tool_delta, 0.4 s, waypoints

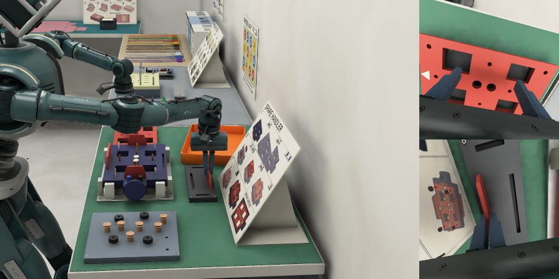R 9 729 1722, 0 100 -1, -100 0 -9, 5. L -302 707 2107, 1 100 0, -9 0 100, 90. Base. Camera 763, 1 34 94, 100 -2 0

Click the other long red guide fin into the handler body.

R495511474500500500495 L500500500500500500500 B500500500
